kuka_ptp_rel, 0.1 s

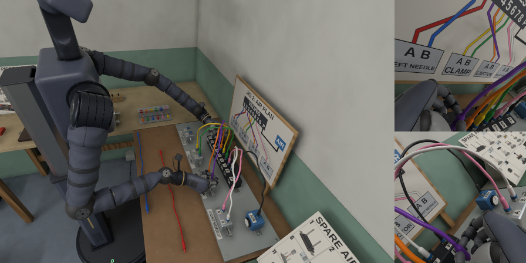R joints -25 13 0 113 -53 -31 147, 467 -330 103, 91 24 -33, 25 -97 0, 0, tips 18 36 106, 19 56 108, 7 45 63, -10 43 56, -22 42 51. L joints 70 0 -124 37 36 35 126, 614 -141 113, -34 -84 -43, -92 38 -2, 0, tips 18 -36 106, 19 -56 108, 7 -45 62, -10 -42 56, -22 -42 51. Torso joints 787. Base. Camera 97 -815 843, 38 68 -63, 89 -46 4

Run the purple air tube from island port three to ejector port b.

R: PTP_REL {A1 0.02, A2 -0.36, A3 0.16, A4 -0.43, A5 -0.66, A6 0.47, A7 0.42}
R: GRIP(0.4)
L: PTP_REL {A1 -0.58, A2 -0.48, A3 -0.14, A4 -1.26, A5 -0.15, A6 0.59, A7 0.19}
